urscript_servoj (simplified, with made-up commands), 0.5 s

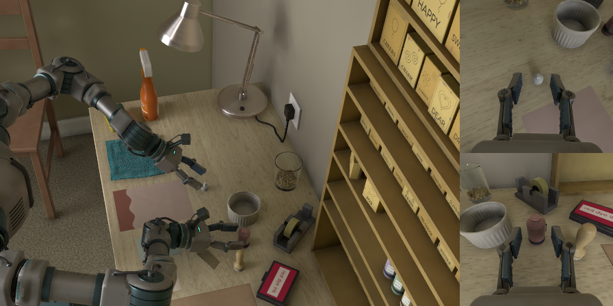R joints 92 21 -119 102 -1 -78 -63, 638 -59 43, 96 1 -29, 1 -100 0, 48. L joints 69 54 -79 117 -150 51 56, 585 168 42, 72 -29 -63, -37 -93 0, 46. Torso joints 242. Base. Camera 354 -1015 1374, 18 68 -71, 97 -23 3
right: servoj([1.6131, 0.3689, -2.0835, 1.7820, -0.0103, -1.3611, -1.0957])
right: rq_move(126)
left: servoj([1.2126, 0.9468, -1.3804, 2.0401, -2.6254, 0.8842, 0.9729])
left: rq_move(132)
set_torso([0.242])
set_base([0.000, 0.000, 0.0000])

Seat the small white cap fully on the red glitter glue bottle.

right: servoj([1.5843, 0.3384, -2.0785, 1.6489, -0.0209, -1.2652, -1.0906])
left: servoj([1.1909, 0.8878, -1.4031, 1.9559, -2.6722, 0.8461, 0.9861])
set_torso([0.244])
set_base([0.000, 0.000, 0.0001])
